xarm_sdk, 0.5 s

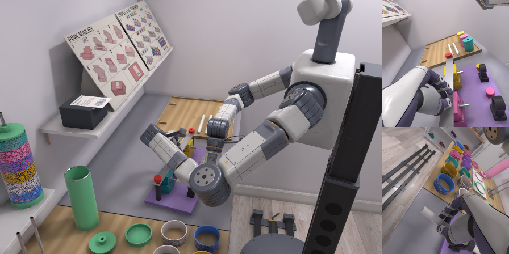R 312 250 81, 2 1 -100, -18 98 1, 9, tips 18 36 123, 24 60 126, 7 59 126, -11 43 56, -22 42 51. L 511 153 124, -22 -30 -93, -41 89 -19, 2, tips 15 -39 124, 24 -56 126, 6 -56 126, -10 -41 66, -21 -39 59. Base. Camera 4 1099 861, 37 -78 -50, -90 -43 1
right.set_servo_cartesian([311.9, 250.3, 81.3, 179.7, 1.2, -169.6])
right.set_gripper_position(75)
right.move_thumb(17.6, 35.9, 123.5)
right.move_index(23.8, 59.9, 125.8)
right.move_middle(6.6, 59.0, 125.6)
right.move_ring(-10.5, 42.9, 56.2)
right.move_little(-22.0, 41.5, 51.2)
left.set_servo_cartesian([511.2, 152.8, 124.2, -168.1, -18.6, -158.9])
left.set_gripper_position(21)
left.move_thumb(15.4, -38.5, 124.1)
left.move_index(23.7, -55.9, 125.7)
left.move_middle(6.4, -55.9, 125.7)
left.move_ring(-9.9, -40.6, 65.8)
left.move_little(-21.2, -39.2, 59.3)
base.move(0.0, 0.0, 0.0)

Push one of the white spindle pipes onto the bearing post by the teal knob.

right.set_servo_cartesian([316.0, 251.4, 79.3, 179.6, 1.2, -169.6])
right.set_gripper_position(0)
right.move_thumb(22.4, 79.4, 96.6)
right.move_index(19.0, 34.6, 114.1)
right.move_middle(4.1, 34.3, 111.1)
right.move_ring(-10.3, 42.8, 56.0)
right.move_little(-21.4, 40.7, 52.0)
left.set_servo_cartesian([515.5, 153.8, 121.3, -168.1, -18.5, -158.9])
left.set_gripper_position(142)
left.move_thumb(11.4, -26.5, 126.1)
left.move_index(23.7, -55.8, 125.7)
left.move_middle(6.5, -59.8, 127.2)
left.move_ring(-10.0, -40.6, 66.2)
left.move_little(-20.7, -39.3, 59.2)
